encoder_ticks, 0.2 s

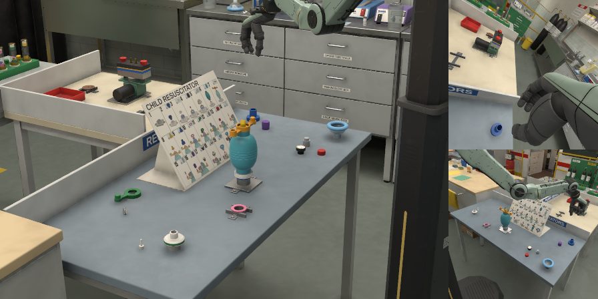R joints 21 42 58 6 -65 -11, 805 -230 296, -1 0 -100, 98 -19 -1, 38, tips 19 28 148, 30 84 150, 8 85 150, -13 48 80. Torso joints 802. Base. Camera -1031 1616 994, 68 -62 -39, -68 -73 -2
2283,2530,2708,2122,1312,1928,38,19,28,148,30,84,150,8,85,150,-13,48,80,802,0,0,2048

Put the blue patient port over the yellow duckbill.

2293,2596,2577,2127,1382,1913,38,19,28,148,30,84,150,8,84,150,-13,48,79,802,0,0,2048
